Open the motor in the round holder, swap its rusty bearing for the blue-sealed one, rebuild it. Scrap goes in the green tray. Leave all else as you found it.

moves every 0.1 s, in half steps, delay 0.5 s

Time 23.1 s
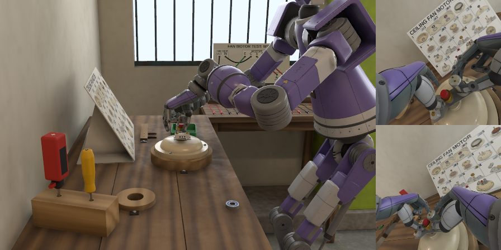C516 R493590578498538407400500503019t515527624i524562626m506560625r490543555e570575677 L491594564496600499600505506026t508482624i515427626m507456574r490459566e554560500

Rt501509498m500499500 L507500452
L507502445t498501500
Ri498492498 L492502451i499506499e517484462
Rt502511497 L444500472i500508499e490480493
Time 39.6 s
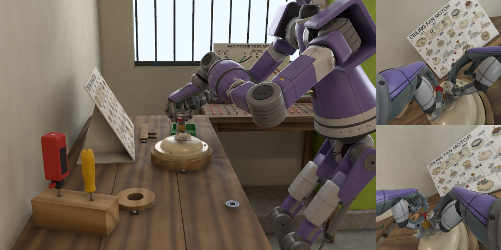C516 R493590578498538407400500503016t515528624i524560626m506559625r490543555e570575677 L491592569497600499600503507006t516468607i518440608m507455563r490457556e551559505

Lt517496500
hold
Lt511494497i500505498
hold
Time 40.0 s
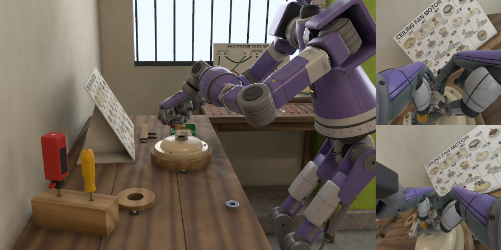C516 R493591580497539408400501504017t511530623i524563626m506561625r490543555e570574678 L485598576498600499600503506001t501465604i519444606m507455563r490457556e548561513

Rt502513497i498489497m499494498
hold
hold
L504496508
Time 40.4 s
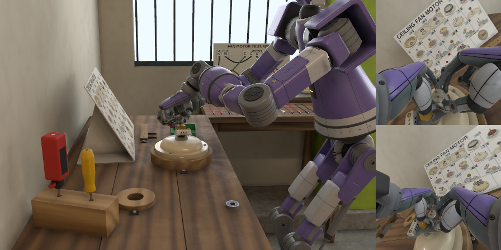C516 R492592581497540408400501504017t513530624i525563626m506560625r490543555e570574678 L485598575498600499600502506001t506465606i519445606m507455563r490456556e549561512

L509490502
L514486498
L515480497
R500500497t501514496m500497499 L516480495498500499500
L517482491t505500501i501504499
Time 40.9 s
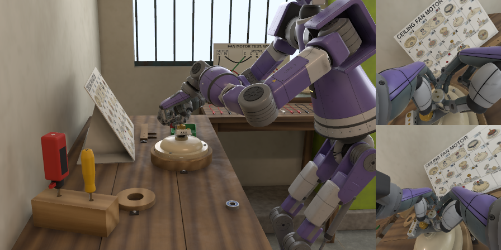C516 R492591581497539408400501504017t512529624i524563626m506560625r490543555e570574678 L485597575498600499600502506000t507465606i519445607m507455563r490456556e549561512

L516484489i500502501m500500501r500501501
L515484487t502500501i500502500m500501502r500501502
Rt501515495i499491497 L515482484t501498500i500503500r500501501
L515480481500500503500t501496499i501504499m500500501
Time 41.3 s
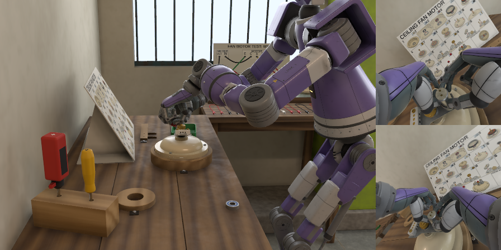C516 R493591581497539408400501504017t513528624i524561626m506558625r490543555e570574678 L487595573497600499600503507000t514460603i519446606m507455563r490456556e549560509

L512484484m500499499r500500499
L506492492i501504498m500499498r500499498
L501498498t501499500i500501499m500500499r500500499
Lm500501502r500500501
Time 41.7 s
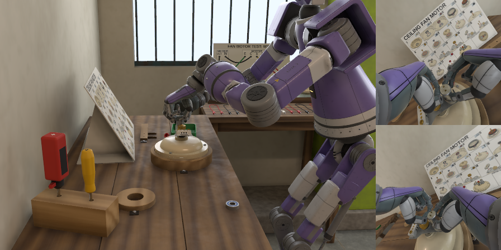C516 R493591580497539408400501504016t512529624i524562626m506559625r490543555e570574678 L491591571498600499600503507000t517461605i519449606m507456564r490457557e550560506

Li500501500m500501503r500501503
Rt500514496 Lm500501503r500501503
Lm500500502r500501503
Li500502499m500500502
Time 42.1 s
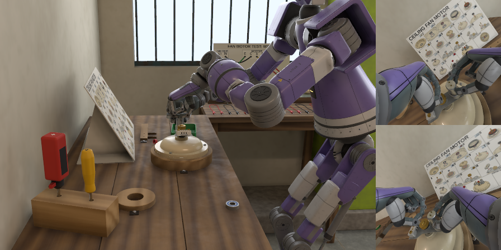C516 R493591580497539408400501504016t512529623i525562626m506559625r490543555e570574678 L493588568496600499600504507000t517461605i520450607m507455563r490457556e551559504

hold
Rt500511497i498492497
Rt500505499i499497499m500499499 L503488490
Rt500499500i500501500m500501500 L509474479502500501500
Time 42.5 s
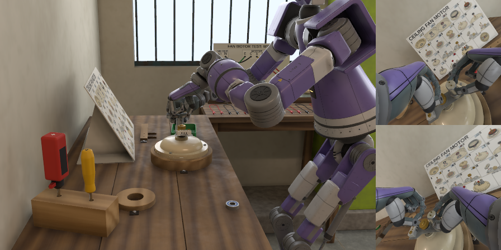C516 R493591580497539408400501504016t512529623i525562626m506559625r490543555e570574678 L492588568496600499600504507000t517461605i520449608m507456566r490458559e551559504

Rt500499500i500501500 L512464471
Rt500498500i500502500m500503500 L512466471500500503500
Rt501494500i500508499m500509500r500499503 L507476480
Rt502489500i499512499m500514500r500497506 L503490492
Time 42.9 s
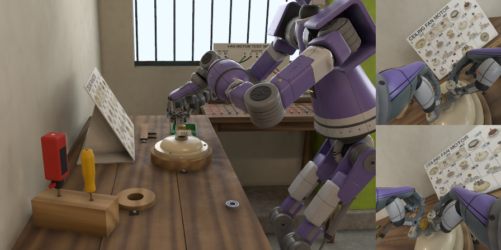C516 R492591580497539408400501504016t512529623i525562626m506559625r490543555e570574678 L493588568496600499600504506000t517461606i519450607m507456568r490458560e551559503

Rt503488501i499512500m500514501r500498508
Rt502493501i499508500m500509500r500498506
Rr500500505
Ri500501500
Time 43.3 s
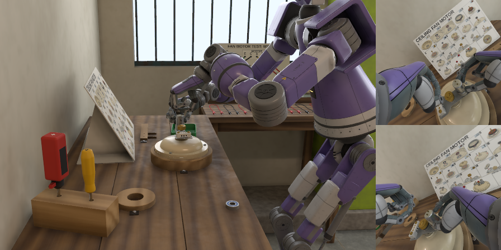C516 R492591580497539408400501504025t512526623i525567625m506565625r490542557e570574678 L495581562494600500600506506000t517461606i519450607m507456568r490458560e553557498

hold
hold
hold
Lt500500502i499498504
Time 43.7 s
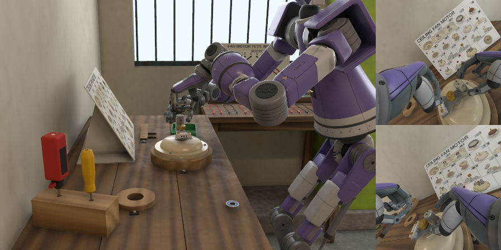C516 R492591580497539408400501504045t514516624i524577625m506576625r490540564e570574678 L495581562495600499600505506000t517461606i519450607m507456568r490458560e553557498

Lt501509512i497483515m500500502r500500501
Lt499531519i495461518r500501503
Lt498543515i495452511r500501504
Lt499537507i499465502m499500505r500501505
Lt500522500
Lt499510498i501493498
Lt499506498
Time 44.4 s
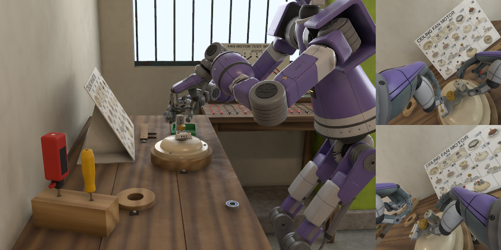C516 R492591580497539408400501504045t514517624i524577625m506576625r490540566e570574678 L495581562495600499600505507012t518471617i516432622m507456569r490459561e553557498

hold
hold
hold
Lt499492502i500507502
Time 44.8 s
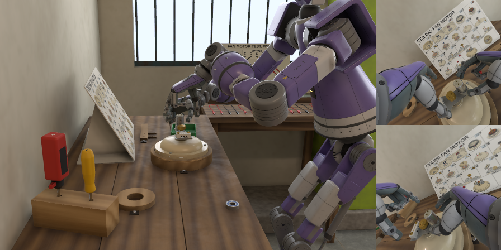C516 R492591580497539408400501504045t514517624i524577625m506576625r490540566e570574678 L495581562495600499600505507066t517508624i515398625m506456574r490460566e553557498

L500502500500498500500t499486502i500514502
L499502502500496500500t499482502i500518502
L499502502500496500500t500487500i500513500
L499500502500496500500t500490500i500511500
Lt500489500i500511500
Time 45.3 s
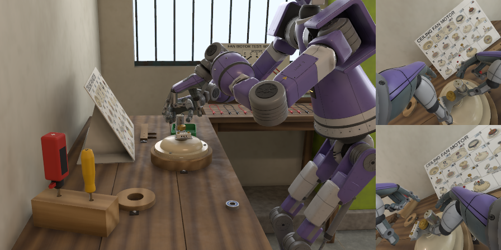C516 R492591580497539408400501504045t514517624i524577625m506576625r490540566e570574678 L495581562495600499600505506071t515511623i515396624m506456574r490460566e553557498

L500502503500498500500t500487500i500512500
L502502501500496500500i500505500
L502502501t500503500i500502500
L500500500500496500500t501499499i501506499r500500499
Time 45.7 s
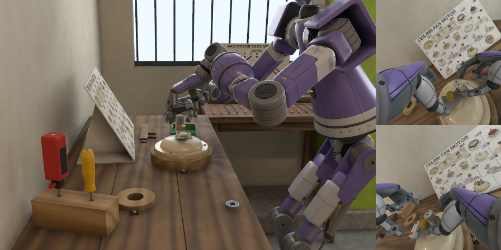C516 R492591580497539408400501504045t514517624i524577625m506576625r490540566e570574678 L495581563495600499599505509043t515493624i515415625m506456574r490460566e553557499

L499502502t501500500i500503500r500501500
L499502502500496500500t500495500r500501500
Li500502500r500500501
L500500503500496500500t500492499i501509499m500500498r500499498
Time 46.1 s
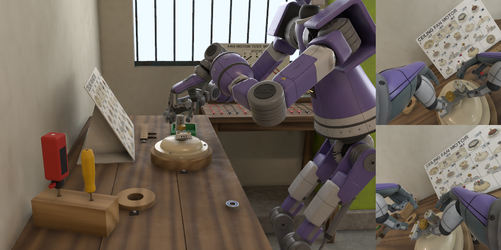C516 R492591580497539408400501504045t514517624i524577625m506576625r490540566e570574678 L495581563495600499599505511027t515481625i515424625m506456574r490460566e552557500

Lt500499500i499500500m500500501r500499500
Li499498500m500500501
hold
Li500498500
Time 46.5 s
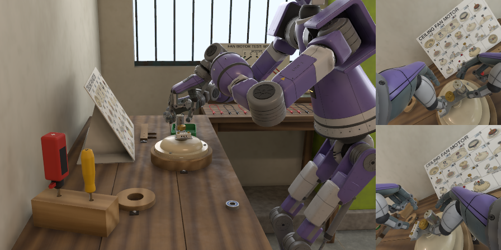C516 R492591580497539408400501504045t514517624i524577625m506576625r490540566e570574678 L495582563495600499599505514025t515481625i515427625m506456574r490460566e552558501

hold
hold
R498496486497488500500 L499524504
R496492476496480502500 L498544506
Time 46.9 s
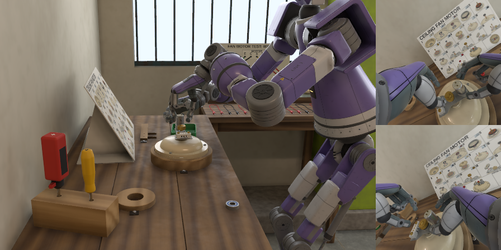C516 R492591580497539408400501504045t514517624i524577625m506576625r490540566e570574678 L495582563495600499599505515023t515479624i515427625m506456575r490460566e552558501

R494492485499484502500 L498550506
R498498496500494500500 L499540502e510510497
L502530501
R501500498 L501522498
L500514500
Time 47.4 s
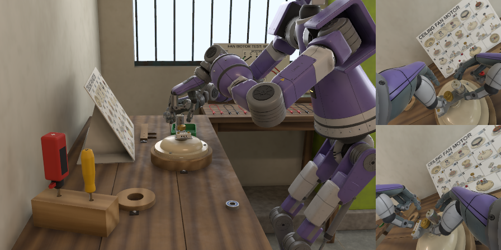C516 R492590577504537407400500495045t514517624i524577625m506576625r490540566e565570679 L494587564495600499599505515023t515480624i515427625m506456575r490459566e553560502

hold
hold
hold
Rt501506500i500495500m500495500
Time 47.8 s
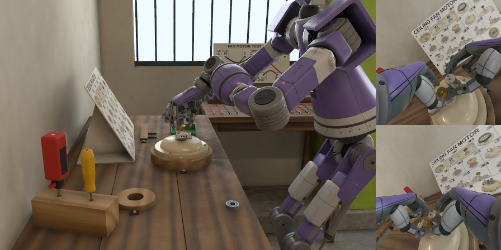C516 R492590577506538407400500494045t514517624i524577625m506576625r490540566e562568680 L495593564495600499599505515023t515480624i515427625m506456575r490459566e555562502

hold
Ri500495500
Rt500505500i500495500m500495500
Rt500504500i500495500
Rt500504500i500494500m500496500
Rt500505500i500494500m500495500
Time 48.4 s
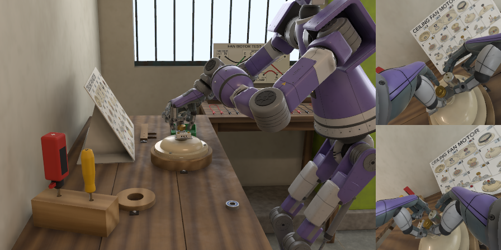C516 R492590577506538408400500494040t515519625i524575626m506574625r490540566e562568680 L495593564495600499599505515023t515480624i515427625m506456575r490459566e555562502

Rt500505500i500494500
Rt500501500i500497500m500495500
Ri500500499m500495500
Rt500503499i499497499m501500500
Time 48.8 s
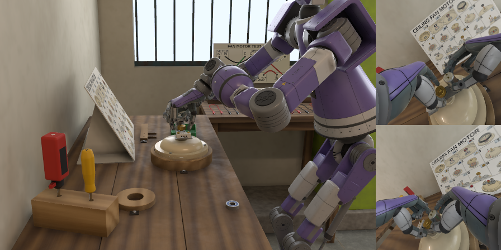C516 R492590577506538408400500494029t515524625i524568626m506569625r490540566e562568680 L495593564495600499599505515023t515480624i515427625m506456575r490459566e555562502

Rt500510498i499495499m500499499r500500499
Rt501516496i499492499m500497498r500500497
Rt501517495i499491497m500494497
Rr500500497
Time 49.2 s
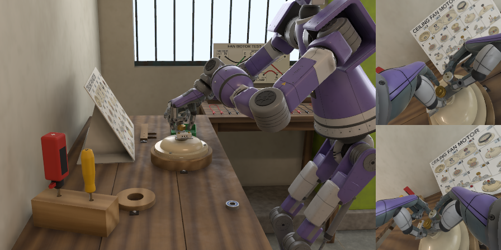C516 R492590577506538408400500494023t515525625i524565626m506563626r490540566e562568680 L494593564495600499599505515023t515480624i515427625m506456575r490459566e555562502

Ri498490497m500493497r500500497
Rm499494498
Rr500500497
hold
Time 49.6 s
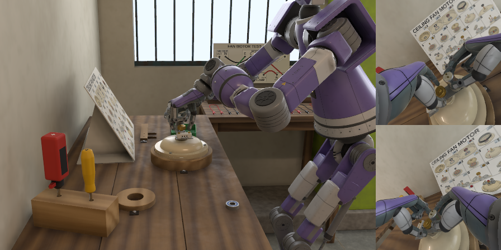C516 R492590577506538408400500494021t515528625i524564626m506564625r490540564e562568680 L495593564495600499599505515023t515480624i515427625m506456575r490459566e555562502

Rr500501497 L510500513
L530500536
L531498529
Rr500501498 L512498491
R500500500 L502500458i500504500
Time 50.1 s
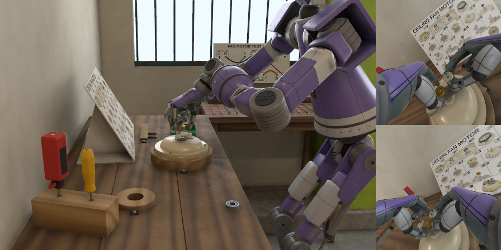C516 R492590577506538408400500494021t515528624i523564626m506564625r490540559e562568680 L494593564495600499599505515023t515480624i515427625m506456575r490459566e555562502

L514500445
L498502453i499507499
L443500469i500508499e491480488
L424498494i500502500
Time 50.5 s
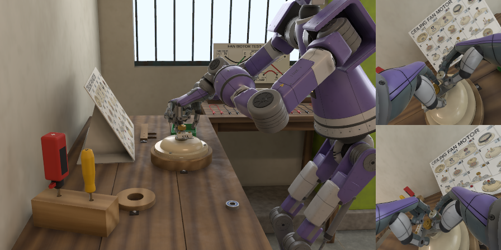C516 R492590577506538407400500494021t515528624i523564626m506564625r490542557e562568680 L499593568495600499599506515025t515480624i516423626m506456575r490459566e555564504

L462500526i500499500
L493502548
L490500553
L505498549t507499500
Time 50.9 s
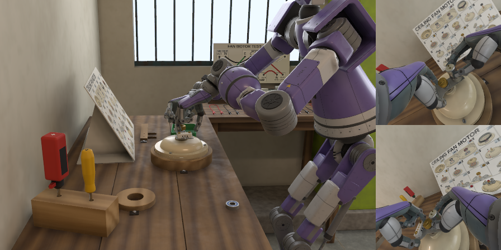C516 R492590577506538408400500494021t515528624i523564626m506564625r490542556e562568680 L498593560495600499599505515023t515480625i515427625m506456574r490459566e558561497

L552498537t511493500e504512511
L568500510t510490500e518512486
L536500472t502498500
L511502453t499500500
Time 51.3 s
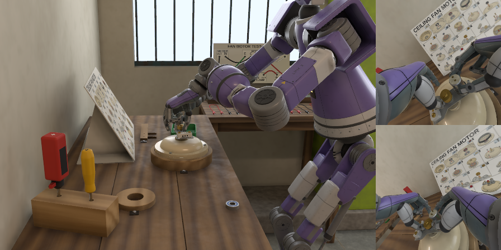C516 R492590578505538408400500494021t515528624i523564626m506564625r490542556e562568680 L490593565495600498599505515030t504486624i515427625m506456574r490459566e553561504

L514502443
L497502452i499506500
L445500470
L427498497i500502500
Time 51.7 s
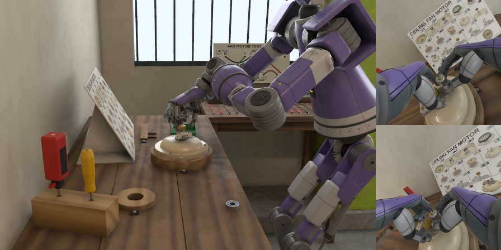C516 R492590577506538407400500494021t515528624i523564626m506564625r490542556e562568680 L499593569494600499599506515023t517479624i515426625m506456575r490459566e555563504

L462500526i500500499e472494529
L492500547i500499500e476500534
L490498553i500499500
L505498546t507498501
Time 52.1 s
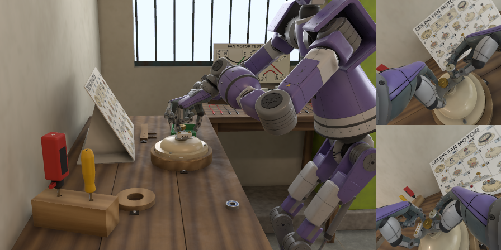C516 R492590577506538408400500494021t515528624i523564626m506564625r490542556e562568680 L498593559495600499599505515023t515479624i515426625m506456574r490459566e558561497

L553500533t509491500
L571502507t504493500
L536498472t500498500
L508500453t498500500
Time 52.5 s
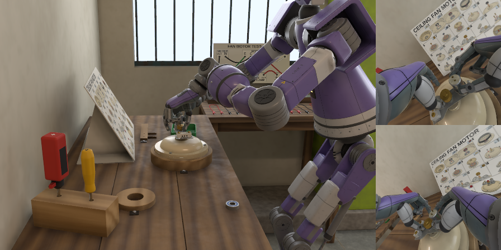C516 R492590578505538408400500494021t515528624i523564626m506564625r490542556e562568680 L490593564495600499599505515028t508485624i515427625m506456574r490459566e552561504

L513502447i499504500e525488451
L497500458t499501500i500506500
L445500470i500506500
L425500495i500502500
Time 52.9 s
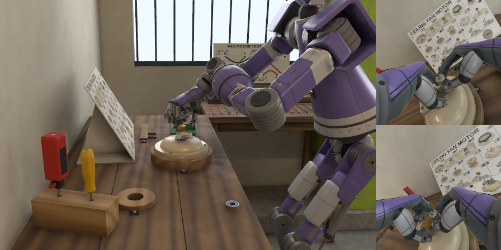C516 R492590577506538407400500494021t515528624i523564626m506564625r490542556e562568680 L499593569494600499599506515023t517479624i516425625m506456575r490459566e555564504

Rt503515496i499490497m500493497r500501500 L464500528
L492498547i500499500
L488498551
L503500545t506497500e483502532
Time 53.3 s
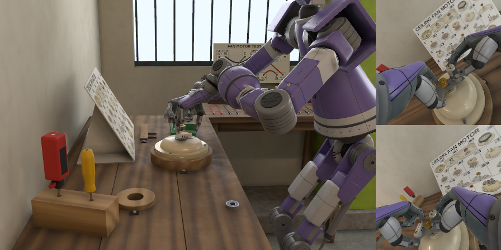C516 R492590577506538408400500494021t515528624i523564626m506564625r490542556e562568680 L495593559495600499599505515023t515479624i515427626m506456574r490459566e557561497

L551500532t507490500e502510507
L569500505
L540500475t500499500
L510500455t499501500
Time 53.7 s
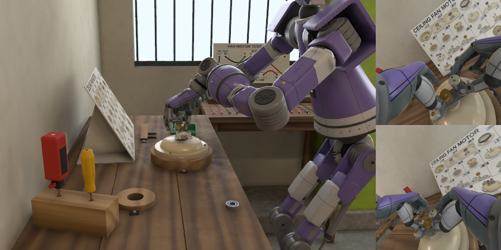C516 R492590577505538408400500494021t516528624i524564626m506563624r490543556e562568680 L490593565495600499599505515029t509485624i515427626m506456574r490459566e553561505

L513502447i499504499
L496500456i500506499
L445500470t499500500i500506499
Rt501515496m500495498 L426500494i500502500
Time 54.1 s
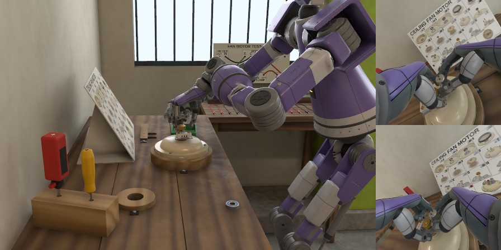C516 R492590577506538408400500494021t516528624i524564626m506563624r490543556e562568680 L499593569494600499599506515023t517479625i515425626m506456574r490459566e555563503

L464500528i499500500e475494529
L491498548i500499500e475500536
L488498554
L505500546t505496500
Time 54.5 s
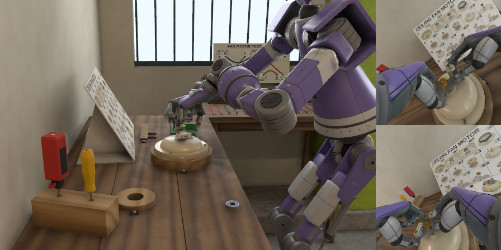C516 R492590577506538408400500494021t516528624i524564626m506563624r490543556e562568680 L495593559495600499599505515023t516480625i515427625m506456574r490459566e557561497

L552500530t505491499
L570502504t502494499
L538500474t500499500
L510500455e520490457
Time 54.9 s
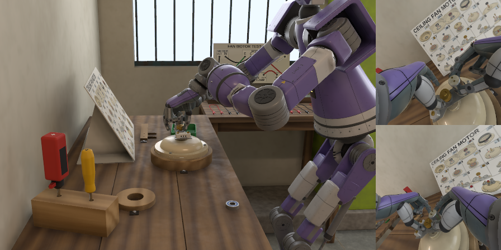C516 R492590577505538408400500494021t515528624i524564626m506563624r490543556e562568680 L490593566495600499599505515031t511487625i515427625m506456574r490459566e552561504

L513502447
L497500455i499507500
L445500470i500506500
L427500497i500502500
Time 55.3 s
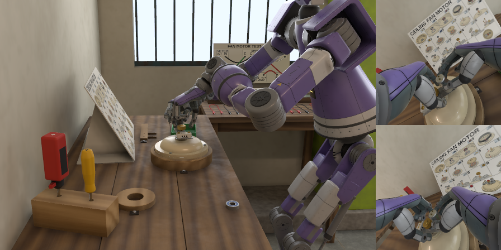C516 R492590577506538408400500494021t515528624i524564626m506563624r490543556e562568680 L499593569494600499599506515023t516478624i516426625m506456574r490459566e555564504

L464500528
L492500547i500499500
L488498551e473500542
L503500545e481500531
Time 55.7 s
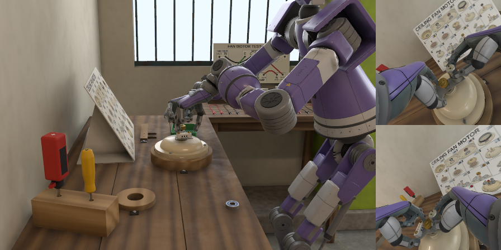C516 R492590577506538408400500494021t515528624i524564626m506563624r490543556e562568680 L498593559495600499599506515023t516480625i515426625m506456574r490459566e557561497

L551500532t506491500
L571500507t502494499
L536498472t500498500
L508500453t499500500
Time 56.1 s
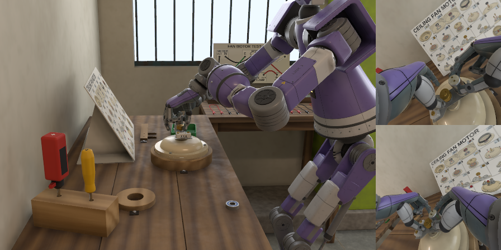C516 R492590577505538408400500494021t515528624i524564626m506563624r490543556e562568680 L490593566495600499599505515031t510488625i515427625m506456574r490459566e552561505

L513502447
L497502458i500506499
L444500472i500506499e492480491
L425498495i500502500e473482515
